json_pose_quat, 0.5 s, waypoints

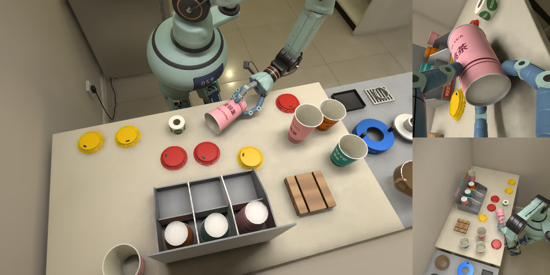R 247 1 52, 7 -95 -29, -2 29 -96, 58, tips 0 -35 146, 33 18 146, -32 18 146. Base. Camera 637 -426 823, -39 28 -88, 58 82 0
{"arm": {"position": [0.247, 0.001, 0.052], "rotation": [0.023, -0.030, 0.803, -0.595], "gripper": 0.058, "thumb": [0.000, -0.035, 0.146], "index": [0.033, 0.018, 0.146], "middle": [-0.032, 0.018, 0.146]}, "base": [0.000, 0.000, 0.000]}

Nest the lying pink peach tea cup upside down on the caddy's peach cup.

{"arm": {"position": [0.312, -0.027, 0.128], "rotation": [-0.022, -0.019, 0.877, -0.480], "gripper": 0.043, "thumb": [0.000, -0.031, 0.145], "index": [0.026, 0.016, 0.145], "middle": [-0.025, 0.015, 0.145]}}
